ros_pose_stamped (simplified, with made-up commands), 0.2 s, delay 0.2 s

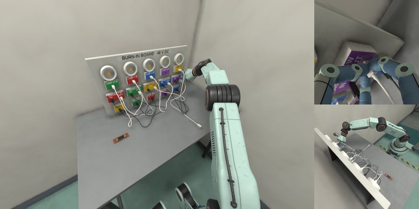R 668 -439 957, 78 4 -63, -63 1 -78, 3, tips 0 -3 139, 11 5 143, -13 5 144. Base. Head -31 39. Camera 71 166 1344, 67 -41 -63, -52 -85 0
pose: {position: {x: 0.6680, y: -0.4389, z: 0.9571}, orientation: {x: -0.642, y: 0.634, z: -0.291, w: 0.318}}
gripper: {position: 0.0035}
thumb: {thumb_x: 0.0000, thumb_y: -0.0033, thumb_z: 0.1393}
index: {index_x: 0.0110, index_y: 0.0051, index_z: 0.1434}
middle: {middle_x: -0.0129, middle_y: 0.0046, middle_z: 0.1439}
base: {forward: 0.0000, left: 0.0000, turn_left: 0.000}
head: {pan: -0.549, tilt: 0.679}

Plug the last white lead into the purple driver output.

pose: {position: {x: 0.6587, y: -0.4390, z: 0.9580}, orientation: {x: -0.641, y: 0.634, z: -0.292, w: 0.319}}
gripper: {position: 0.0101}
thumb: {thumb_x: 0.0000, thumb_y: -0.0070, thumb_z: 0.1397}
index: {index_x: 0.0138, index_y: 0.0072, index_z: 0.1437}
middle: {middle_x: -0.0154, middle_y: 0.0066, middle_z: 0.1442}
base: {forward: 0.0006, left: -0.0001, turn_left: 0.001}
head: {pan: -0.548, tilt: 0.680}
